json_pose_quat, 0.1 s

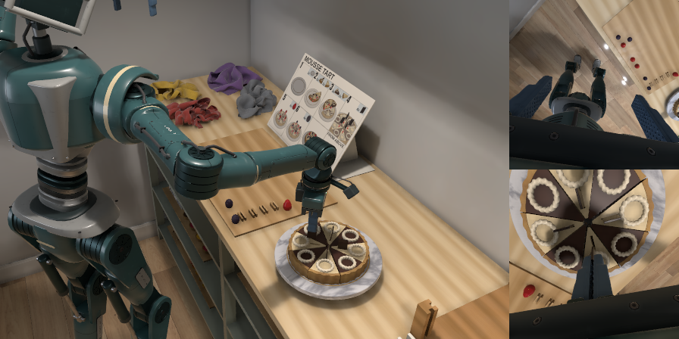R 134 -647 130, -1 0 -100, -98 -19 1, 2. L 352 -18 520, 0 0 -100, 0 -100 0, 110. Base. Camera -751 -914 928, 74 36 -57, 43 -90 0
{"right": {"position": [0.134, -0.647, 0.130], "rotation": [0.005, 0.773, -0.635, -0.003], "gripper": 0.002}, "left": {"position": [0.352, -0.018, 0.520], "rotation": [0.000, 1.000, 0.000, 0.000], "gripper": 0.110}, "base": [0.000, 0.000, 0.000]}

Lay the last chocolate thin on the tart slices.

{"right": {"position": [0.133, -0.649, 0.125], "rotation": [0.003, 0.776, -0.631, -0.004], "gripper": 0.003}}
